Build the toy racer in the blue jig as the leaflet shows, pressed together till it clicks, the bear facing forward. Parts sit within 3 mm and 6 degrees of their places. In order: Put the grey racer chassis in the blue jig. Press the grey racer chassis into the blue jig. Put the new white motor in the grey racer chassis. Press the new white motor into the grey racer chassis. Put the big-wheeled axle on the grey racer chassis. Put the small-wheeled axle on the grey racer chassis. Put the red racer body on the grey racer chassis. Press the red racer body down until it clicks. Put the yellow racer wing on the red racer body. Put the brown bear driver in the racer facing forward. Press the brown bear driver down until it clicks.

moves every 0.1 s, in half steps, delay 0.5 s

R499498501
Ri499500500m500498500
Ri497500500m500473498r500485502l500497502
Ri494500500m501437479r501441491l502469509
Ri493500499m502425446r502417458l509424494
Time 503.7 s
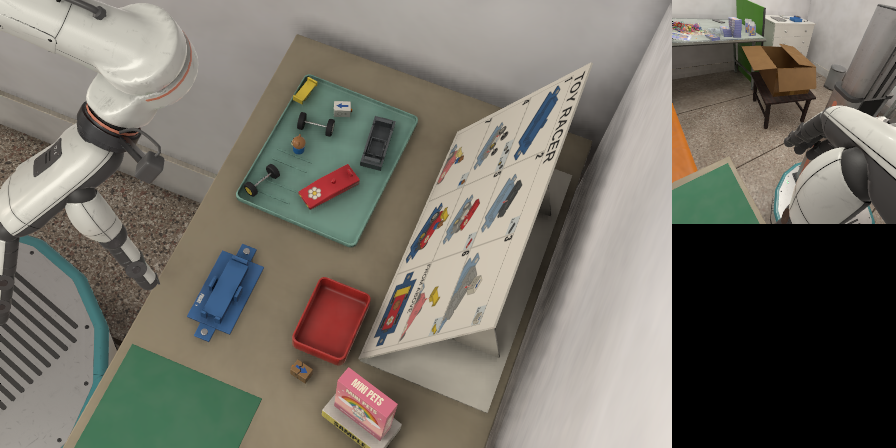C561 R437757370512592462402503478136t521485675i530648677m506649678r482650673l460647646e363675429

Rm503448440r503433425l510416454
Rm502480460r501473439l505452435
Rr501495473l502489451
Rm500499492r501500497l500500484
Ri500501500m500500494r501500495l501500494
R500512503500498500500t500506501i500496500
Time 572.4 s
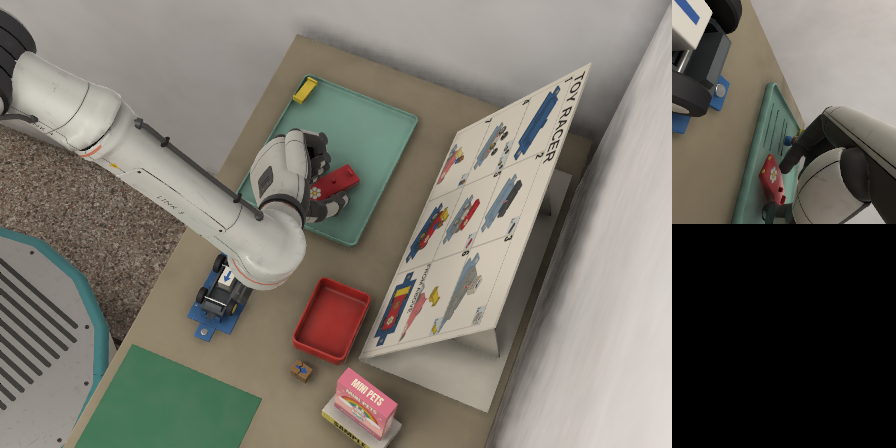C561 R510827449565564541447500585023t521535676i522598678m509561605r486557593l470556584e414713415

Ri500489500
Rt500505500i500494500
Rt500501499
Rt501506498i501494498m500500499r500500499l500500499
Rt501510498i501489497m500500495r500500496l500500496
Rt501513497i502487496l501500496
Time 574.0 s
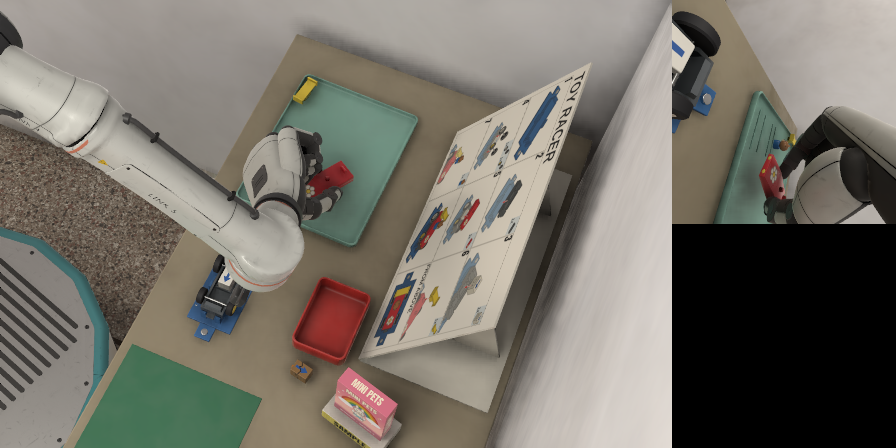C561 R505817443562564546440501580015t521540676i522590678m509562595r486558584l470558576e410709412

R433498417500466503500m500502498r500502499
R436506420500468503500
R443514430500472500500
R461528452500480500500
R478536474499488501500
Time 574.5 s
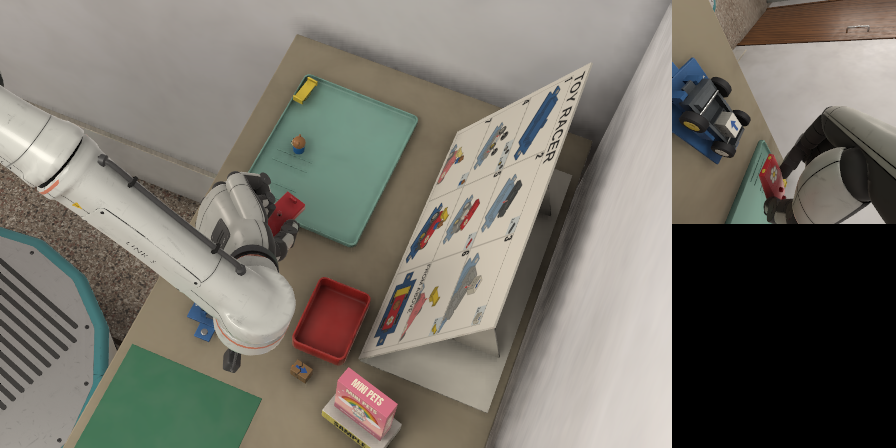C561 R487811421546564562419501559015t521540676i522590678m509563590r486559580l469559573e407711401

R489526491
hold
hold
hold
hold
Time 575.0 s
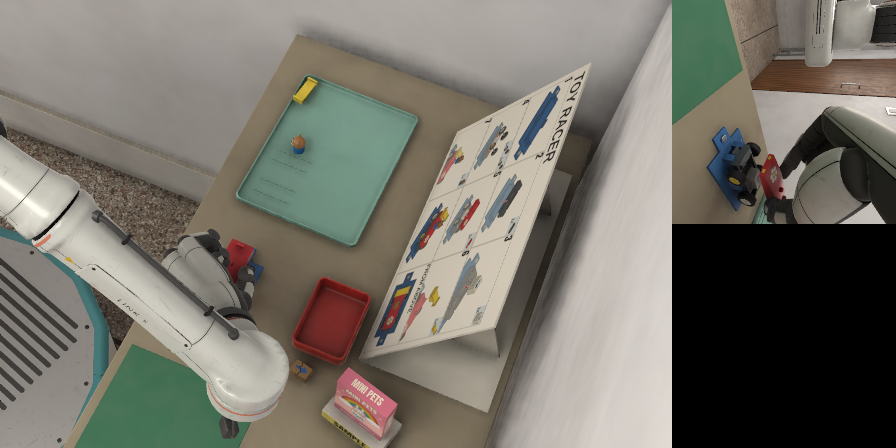C561 R474817405531564570408500540016t521540676i522590678m510564589r486560580l469559572e409719394

hold
hold
R499500501
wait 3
R499502501500498500500
R499506501500496500500
R499510501
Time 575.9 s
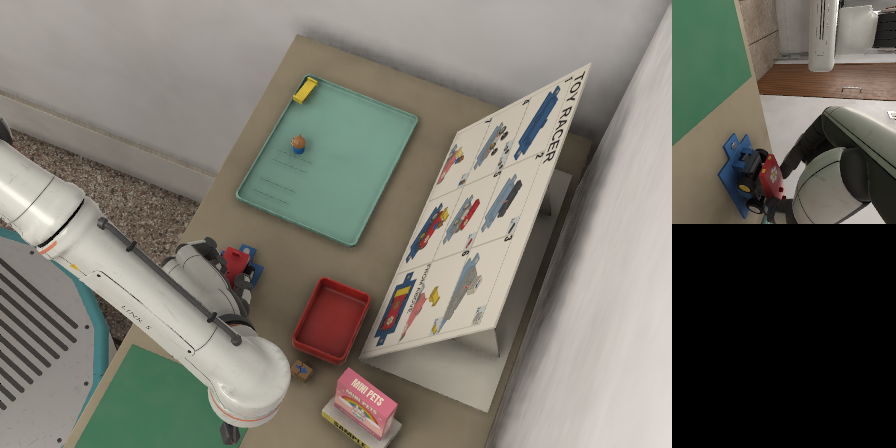C561 R474818405531565570408500540016t521540676i522590678m510564589r486560580l469559572e409719394

R499512501
R499510501
R499508501
hold
hold
hold
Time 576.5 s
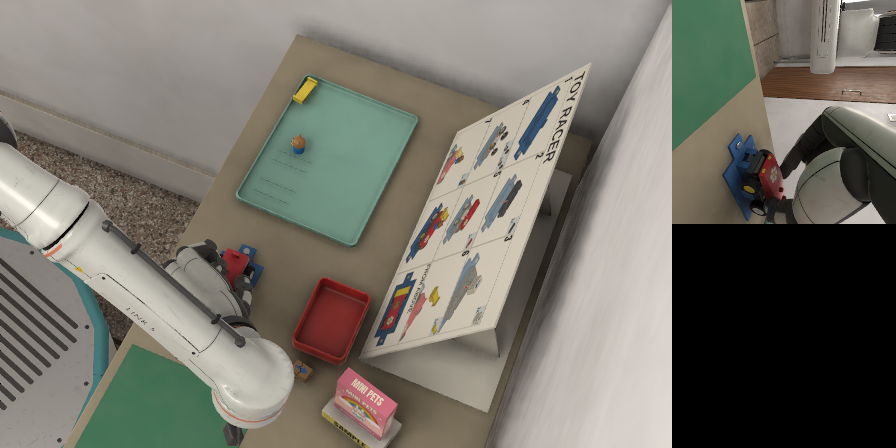C561 R474820405529564571408500538016t521540676i522590678m510564589r486560580l469559572e410721393

Rt500510498i501490498
Rt500503499i500497499
Rt500499500i500501500
Rt500499500i500501500
Rt500498500i500502500
Rt500498500i500502500
Rt500495500i500506500m500499502r500499502l500499502
Rt501490500i500511500m500500503r500498506
Ri500511500m500497511r500499505l501497507
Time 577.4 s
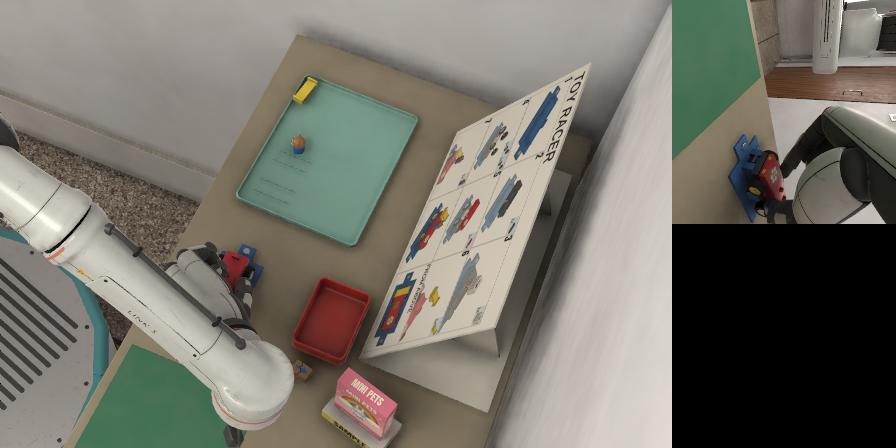C561 R474821405529565571408500538019t521538677i521592678m510564589r486560580l469559572e410722393

Rm499497511r500498509l501499504
Rt500498500m499499510l501498507
Rm500501506r500499506l501499506
R499496501l501498504
R500486500r500500502l500500502
R502476496501502499500l500500501
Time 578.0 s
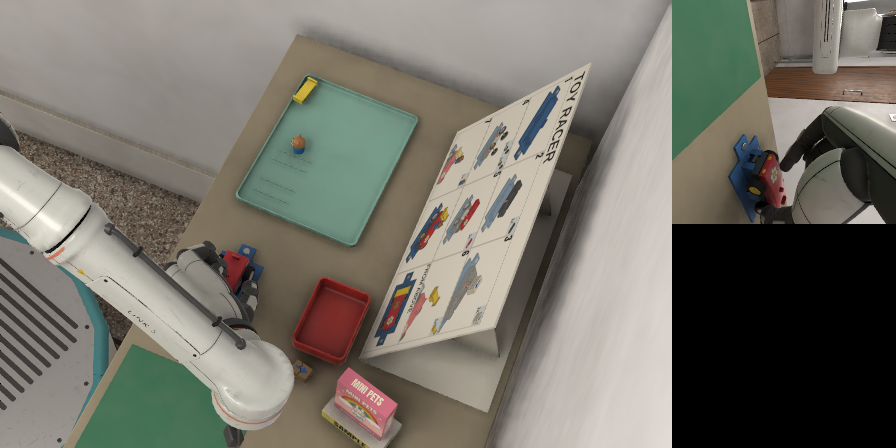C561 R474821405529565571408500538034t522528677i521605678m509561599r486558587l469557578e410722393

R506484483510512502500
R511498471518520505500
R512506469518520505500
R511506476516518502500
R509506480514518500500
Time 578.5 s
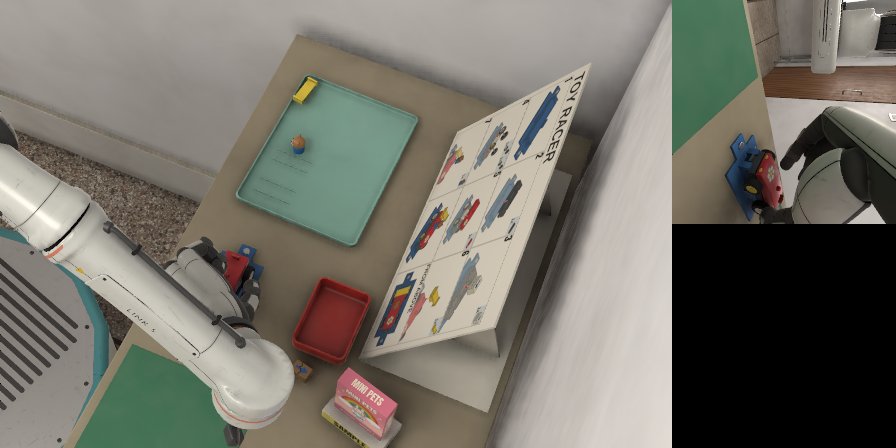C561 R474819405530564570408500539036t522527677i521606678m509562605r486557594l470555584e409720393

R509506480513516502500
R508506485511514503500
R503510489510510502500
R502514496506506500500
R501514501
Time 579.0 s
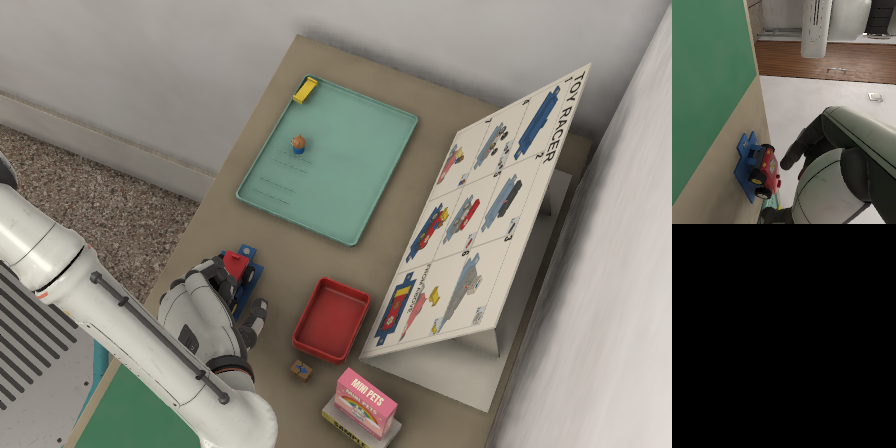C561 R478819398540555573416490554036t521527677i521606678m509562605r486557594l470555584e409729385

R501514504
R503516506i502498500
R503516506i503496500
R501518507
Ri504494500
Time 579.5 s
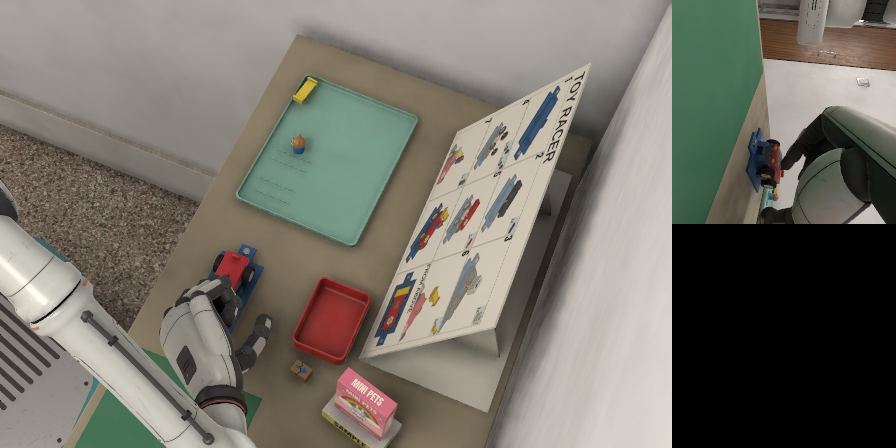C561 R480821395545550574421484559036t521527677i520607678m509562605r486557594l470555584e409735382

Ri504493500
Ri505492500
hold
R503516509i505491500
R503520509i506490499
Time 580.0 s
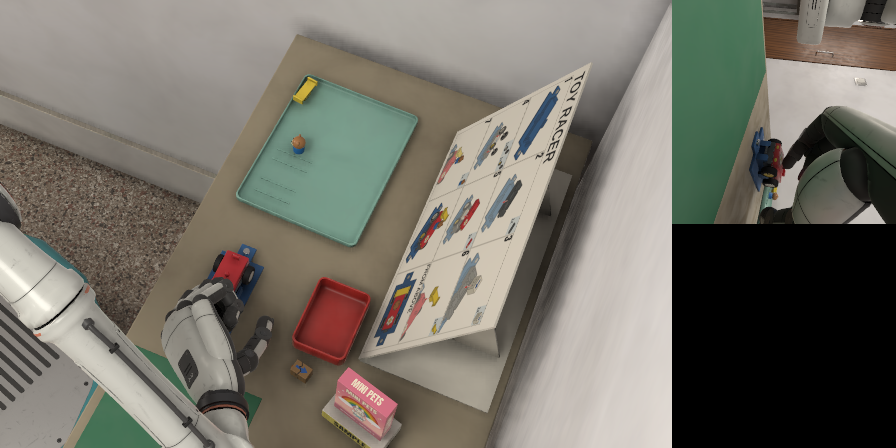C561 R480822394545549575421483559038t522527677i519609678m509562605r486557594l470555584e409737381

R504522510i506490499
Ri506489499
Ri507488500
Ri507487500
Ri507486500
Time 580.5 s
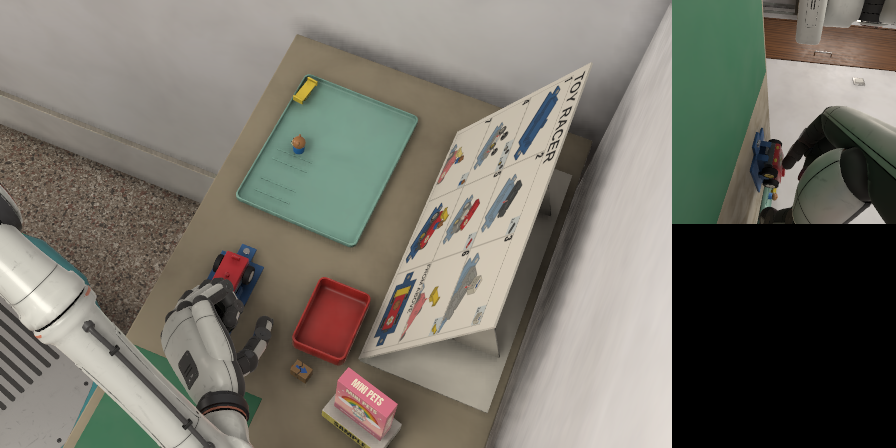C561 R480822394544549575421482558037t522527677i519609678m509562605r486557594l470555584e409738381

hold
R503512509i508485500
R498502507
R497494506i508485499
R499488501
R499476501492502494500i504488498
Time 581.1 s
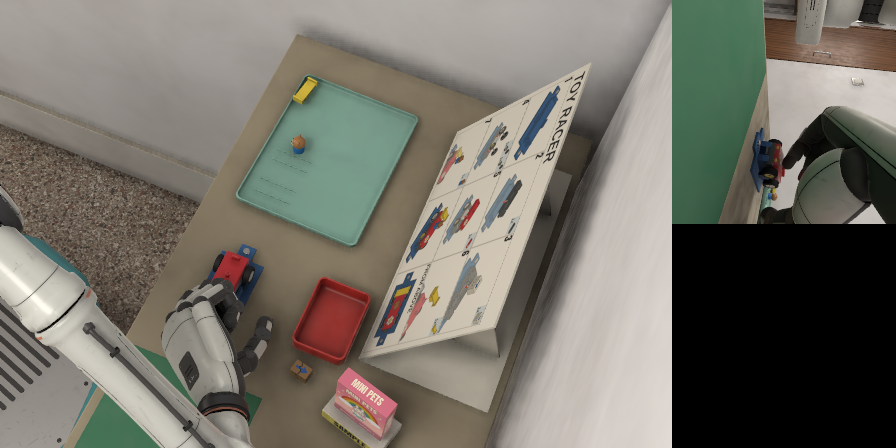C561 R480822394544549575421481558037t522527677i519609678m509562605r486557594l470555584e410739381

R500460503493504493500i503491498
R500446514504510493500i497505500
R499442525516520493500i496511501
R500452538526532492500i495510501
R501464548534540495500
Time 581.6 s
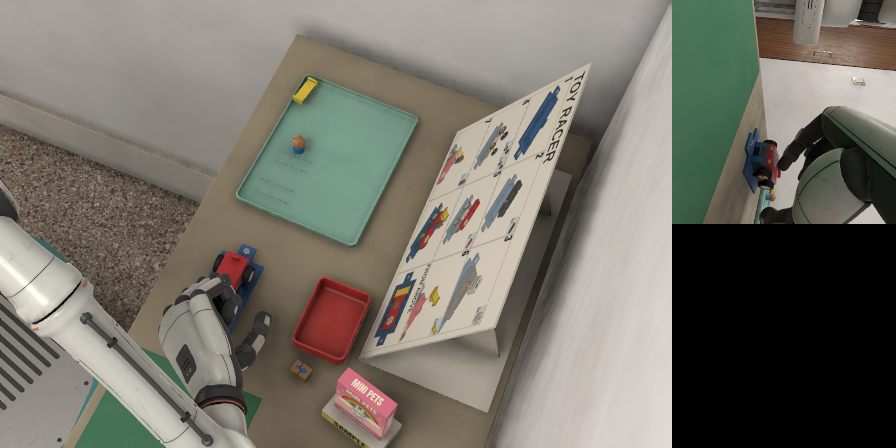C561 R480818395545550574421484560030t521527677i527595677m509562605r486557594l470555584e408733382

R502474558537544498500i498502500
R504480562535546500500
R506484568532548502500
R507484575528550507500
R510484584521554508500
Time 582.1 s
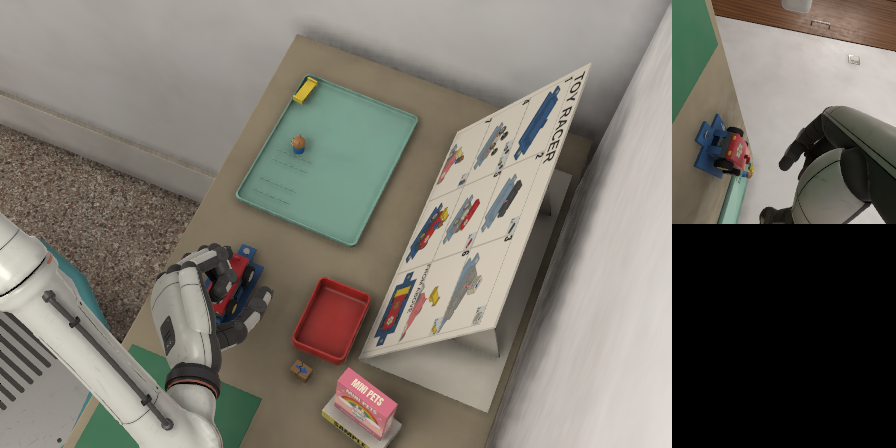C561 R481805403565536567436477574035t521527677i522605678m509562605r486557594l470555584e401718384

R511486594512554510500
R514492599501548510500
R515494601491542508500
R517496602484536507500
R515498598479528506500
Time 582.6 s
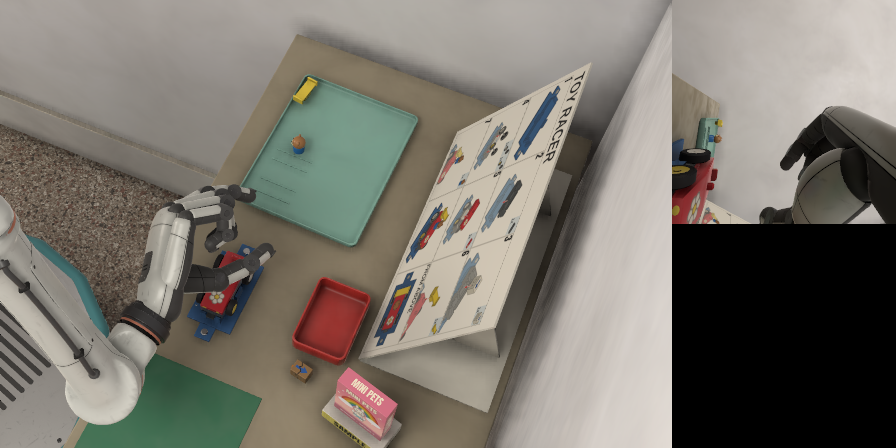C561 R485799420590525537478454586035t521527677i521605678m509562605r486557594l470555584e396704394

R515502595479524506500
R517504594479522506500
R518506598478520509500
R519510602480518511500
R521514607481518512500
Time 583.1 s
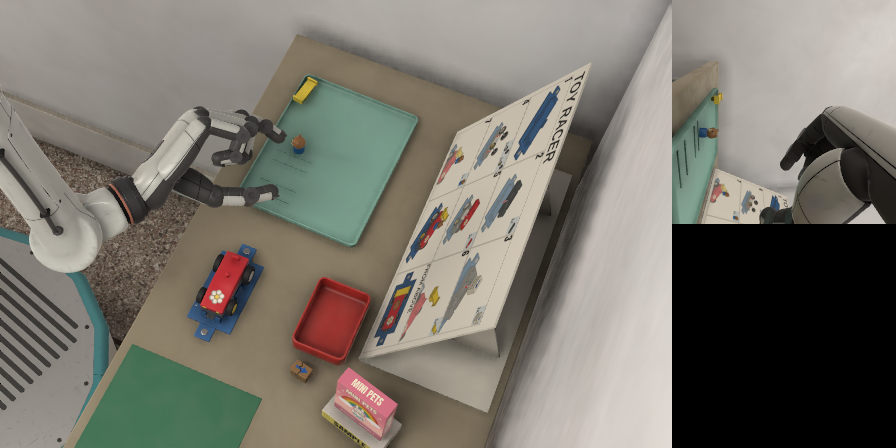C561 R490799444594534498516462591035t521527677i521605678m509562605r486557594l470555584e391688421

R523518607485518517500
R523526610492520521500
R522536605496518523500
R517550588499514523500
R512556563499510520500
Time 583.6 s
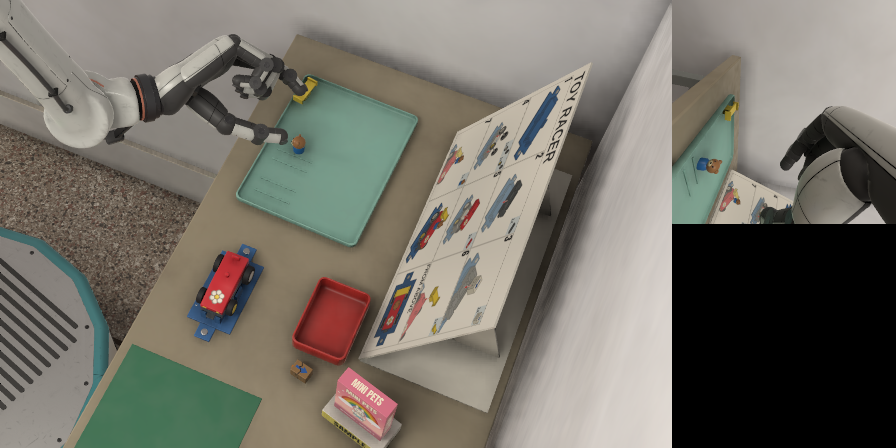C561 R495802469588539472537483591036t521527677i521605678m509562605r486557594l470555584e385685444

R506554533500504514500
R502544514501500507500
R500524503503498503500
hold
hold
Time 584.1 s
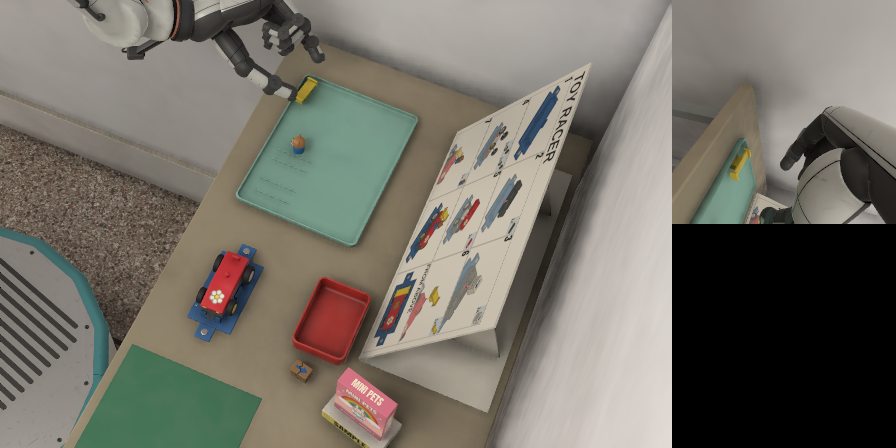C561 R499815492573553456553497585036t521527677i521605678m509562605r486557594l470555584e388691461

hold
R500498500500500500500
hold
R499504499
R500510497499500501500
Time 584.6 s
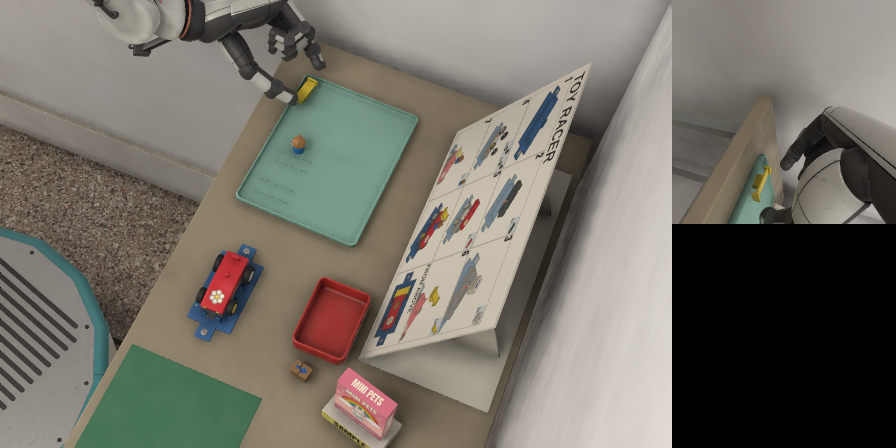C561 R500821494571556456553499585036t521527677i521605678m509562605r486557594l470555584e392694463

R500516497
R500518497501500501500
R499518499
R499512499
R497506500
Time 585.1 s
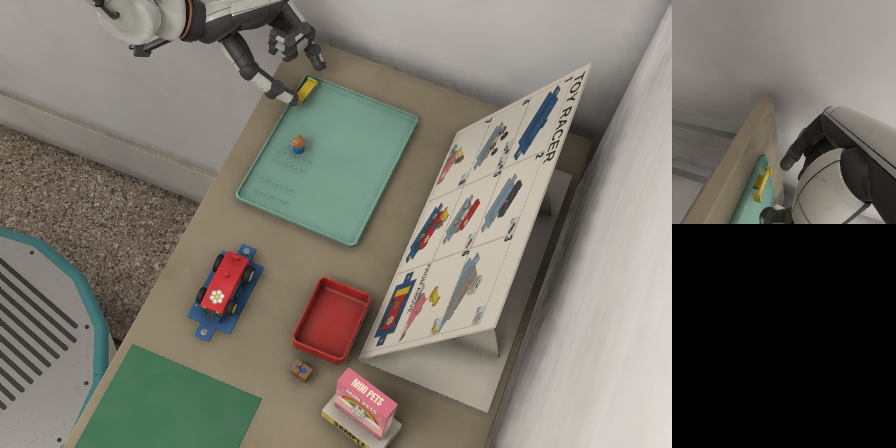C561 R500822494570556456553500585036t521527677i521605678m509562605r486557594l470555584e392695463

hold
hold
hold
hold
hold
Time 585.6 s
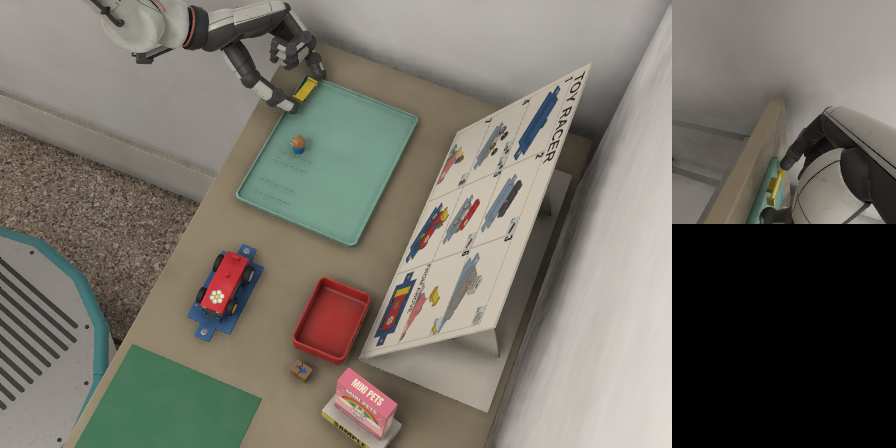C561 R500826494570556456553500585036t521527677i521605678m509562605r486557594l470555584e395697465

R500498497
R499498496
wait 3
Rt500504500i500497500
Rt500510500i500492500
Rt500501500i500499500
Rt500507499i500493499m500500499r500500498l501500499
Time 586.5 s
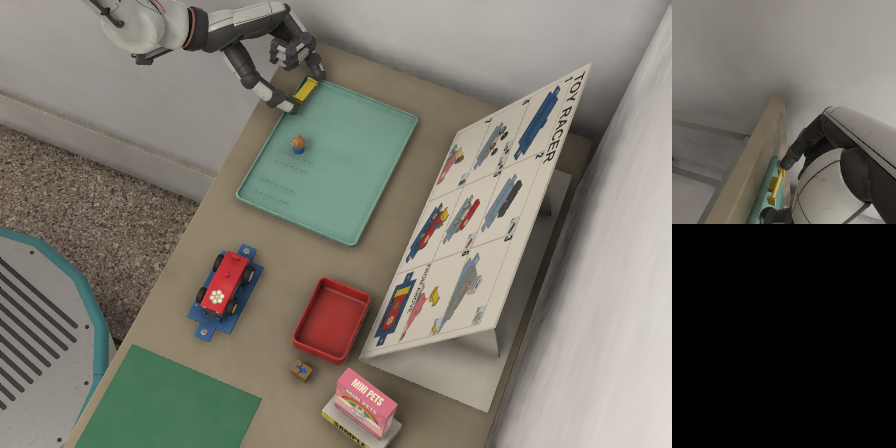C561 R500826494570556456553500585036t521527677i521605678m509562605r486557594l470555584e395697464

Rt501516497i502484497m500500495r500500496l501501496
Rt502525494i503475494r500500496
Rt502523494m500500495r500500496l501501496
Rt502524494i503477494m500500496r500500496l501501497
Rm500500496r500500496l501501497
Rm500500496r500501496l500501497
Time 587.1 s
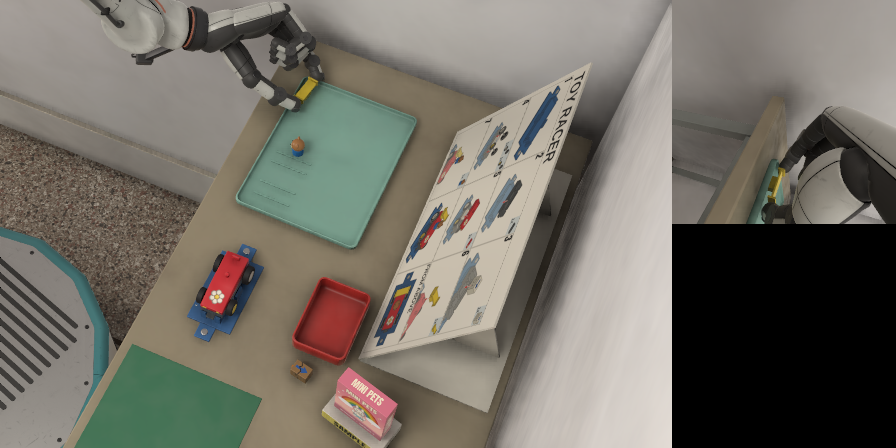C561 R500826494570556456553500585023t522536676i522598678m509562603r486557592l470556583e395697464

Rm500500496r500501496l500501497
Rm500500496r499501496l500501497
Rt502523494m500500496r499501497l500501497
R499494499
R497478494500502500500m500502498r500502498l500501498
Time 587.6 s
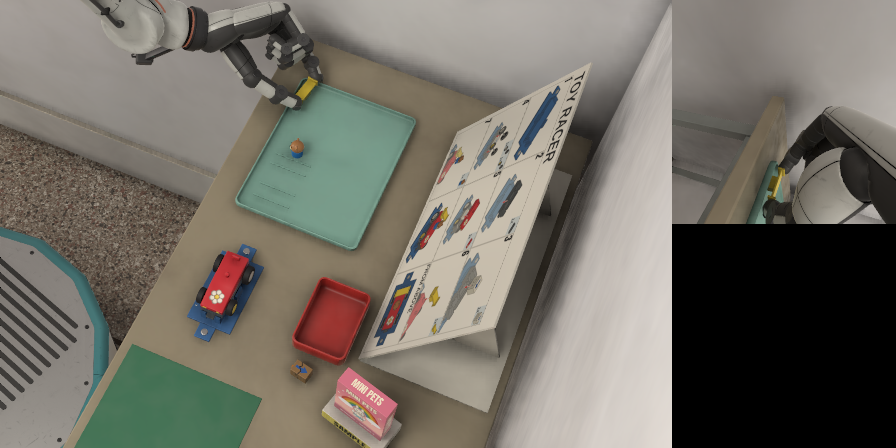C561 R500826494570556456553500585022t522537676i522598678m509562596r486557585l470557577e395697464

R496462487500508500500
R491456467500518500500
R486456447500530500500m500500499r499502499
R481460427499542499500
R476464410497552500500
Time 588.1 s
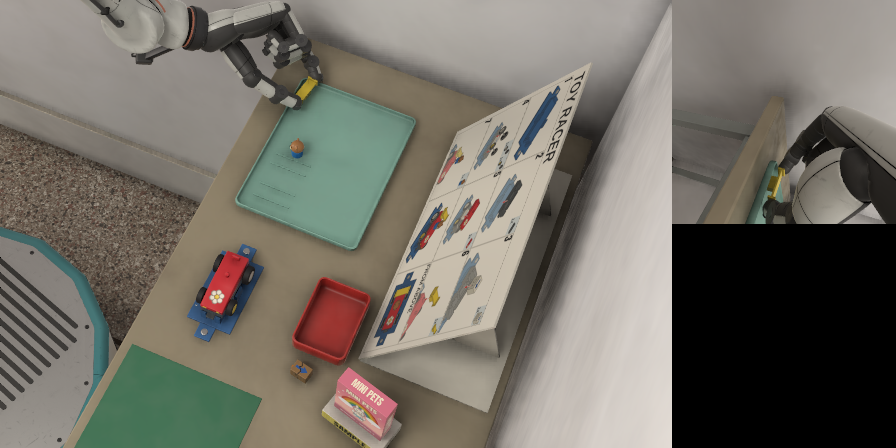C561 R500824493570556456554500584022t522537676i522598678m509563590r486559581l469559573e393696464

R474472399499556501500
R474476396497558500500
R474480393497560500500
R475482392497560500500
R475484392497560500500
